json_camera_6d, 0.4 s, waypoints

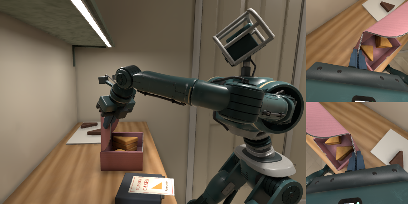R -175 35 967, -31 88 -37, -87 -10 49, 2. L -157 78 684, -42 72 55, 73 -10 68, 2. Base. Camera 1224, 2 -99 -16
{"right": {"position": [-0.175, 0.035, 0.967], "rotation": [-0.397, -0.468, -0.790, -0.865, -0.096, 0.492], "gripper": 0.002}, "left": {"position": [-0.157, 0.078, 0.684], "rotation": [-0.544, -0.689, 0.478, 0.725, -0.100, 0.681], "gripper": 0.002}, "base": [0.000, 0.000, 0.000]}

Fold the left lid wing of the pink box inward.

{"right": {"position": [-0.165, 0.037, 0.960], "rotation": [-0.589, -0.493, -0.640, -0.677, -0.131, 0.724], "gripper": 0.000}, "left": {"position": [-0.148, 0.077, 0.695], "rotation": [-0.698, -0.654, 0.290, 0.491, -0.143, 0.859], "gripper": 0.000}, "base": [0.000, 0.000, 0.000]}
